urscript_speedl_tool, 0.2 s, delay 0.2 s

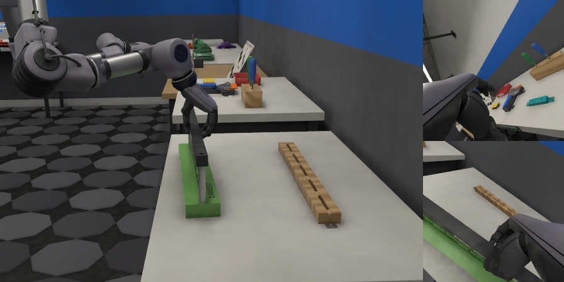R -47 331 1242, -24 97 11, 96 21 18, 21, tips 15 27 124, 22 64 125, 5 63 124, -12 62 121, -31 61 109. L -253 246 1980, 33 80 51, -62 59 -52, 96, tips 15 12 123, 26 -105 124, 5 -106 125, -16 -106 122, -40 -102 103. Base. Camera 472, 0 28 96, 100 2 0

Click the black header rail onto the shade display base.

speedl(in_tool([-0.003, -0.001, 0.001, 0.00, 0.00, 0.00]), a=5) # right
rq_move(238) # right
set_thumb([-0.009, -0.069, 0.038]) # right
set_index([0.000, 0.036, 0.017]) # right
set_middle([0.000, 0.013, 0.003]) # right
set_ring([0.000, 0.000, 0.000]) # right
set_little([0.000, 0.000, 0.000]) # right
speedl(in_tool([0.000, 0.000, 0.000, 0.00, 0.00, 0.00]), a=5) # left
rq_move(0) # left
set_thumb([0.000, 0.000, 0.000]) # left
set_index([0.000, 0.000, 0.000]) # left
set_middle([0.000, 0.000, 0.000]) # left
set_ring([0.000, 0.000, 0.000]) # left
set_little([0.000, 0.000, 0.000]) # left
set_base([0.000, 0.000, 0.00])
